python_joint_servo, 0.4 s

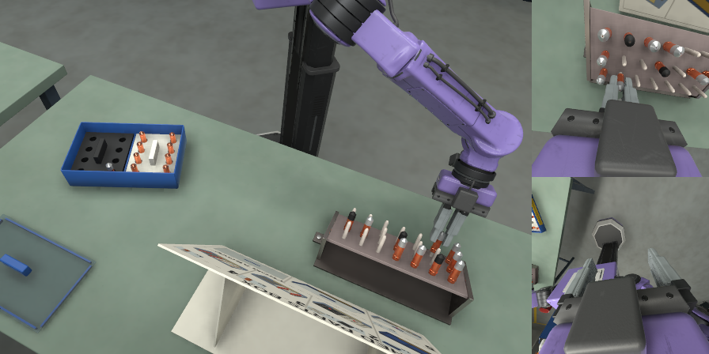R joints 170 40 55 88 34 -159 111, 353 -234 1442, 0 0 -100, 0 -100 0, 94. L joints 147 77 -109 78 124 -79 -94, -89 781 934, 32 39 -87, 77 -64 -1, 13. Torso joints 833. Base. Camera 359 1046 1587, -19 -59 -79, -97 26 4
right.servo_j([2.965, 0.707, 0.961, 1.537, 0.600, -2.766, 1.945])
right.gripper.move(0.094)
left.servo_j([2.559, 1.344, -1.903, 1.360, 2.158, -1.381, -1.636])
left.gripper.move(0.013)
torso.move(0.833)
base.move(0.000, 0.000, 0.000)

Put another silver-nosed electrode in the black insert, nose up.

right.servo_j([2.962, 0.707, 0.962, 1.535, 0.599, -2.766, 1.944])
left.servo_j([2.508, 1.139, -1.930, 1.622, 2.138, -1.493, -1.683])
left.gripper.move(0.000)
